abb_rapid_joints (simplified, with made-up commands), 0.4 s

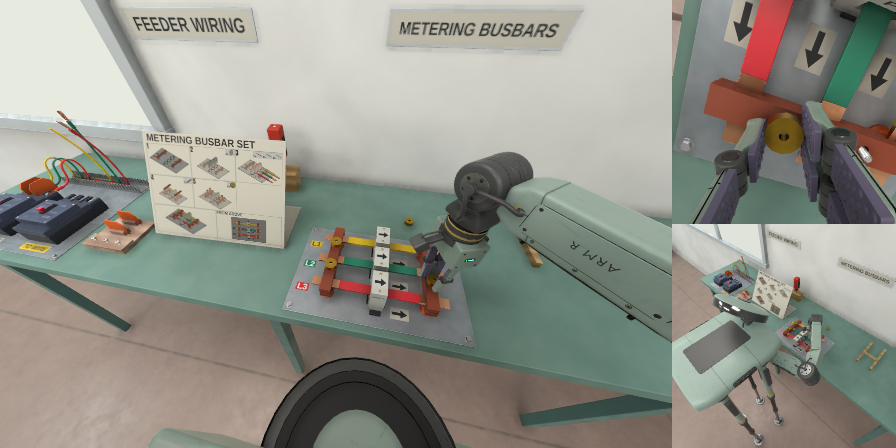R joints 94 109 -74 131 -65 90 -71, 534 -138 81, 0 0 -100, 94 35 0, 25. Torso joints 620. Base. Head 12 45. Camera 235 17 503, 69 15 -71, 21 -98 0
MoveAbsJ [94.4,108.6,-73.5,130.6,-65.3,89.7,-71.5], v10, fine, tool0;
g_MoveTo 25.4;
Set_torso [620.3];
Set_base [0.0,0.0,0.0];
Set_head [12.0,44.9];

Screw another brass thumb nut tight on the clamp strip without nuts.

MoveAbsJ [94.6,109.3,-73.9,130.8,-65.2,88.9,-16.4], v10, fine, tool0;
g_MoveTo 17.9;
